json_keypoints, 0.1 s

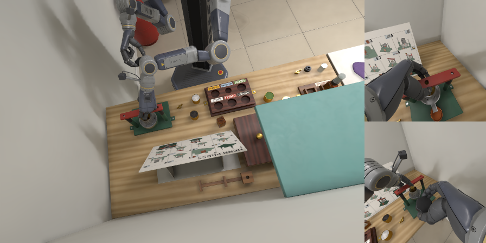R 453 -80 270, 34 62 -71, 88 -48 0, 42, tips 14 18 124, 24 74 125, 6 76 126, -10 43 56, -22 42 51. L 666 -11 185, 20 -42 -88, -86 -51 5, 24, tips 16 -27 124, 24 -66 125, 7 -66 125, -10 -43 56, -22 -42 51. Base. Camera 866 408 999, -24 -24 -94, -33 93 -16
{"right": {"points": [412.1, -154.3, 355.1, 425.7, -64.8, 270.5, 479.9, -94.6, 270.3], "thumb": [14.2, 17.8, 124.3], "index": [24.0, 73.8, 125.3], "middle": [6.1, 75.5, 125.6], "ring": [-9.8, 42.9, 56.2], "little": [-21.9, 41.6, 50.7]}, "left": {"points": [641.7, 40.1, 290.7, 646.8, -21.8, 185.6, 684.8, 0.6, 183.5], "thumb": [15.7, -27.0, 124.2], "index": [24.2, -65.9, 125.3], "middle": [6.6, -66.4, 125.4], "ring": [-9.9, -43.1, 55.7], "little": [-22.2, -42.1, 51.0]}, "base": [0.0, 0.0, 0.000]}

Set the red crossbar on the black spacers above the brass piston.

{"right": {"points": [411.7, -154.4, 355.5, 431.9, -68.4, 270.9, 473.0, -91.0, 270.8], "thumb": [15.6, 39.7, 119.4], "index": [22.7, 63.1, 123.1], "middle": [6.0, 64.6, 122.9], "ring": [-9.9, 43.1, 56.1], "little": [-21.4, 41.6, 50.9]}, "left": {"points": [641.8, 40.6, 285.9, 653.4, -17.6, 180.5, 678.7, -2.6, 179.1], "thumb": [19.9, -56.1, 113.1], "index": [22.2, -52.0, 121.1], "middle": [5.7, -51.4, 119.2], "ring": [-10.0, -43.2, 55.7], "little": [-21.8, -42.2, 51.0]}}
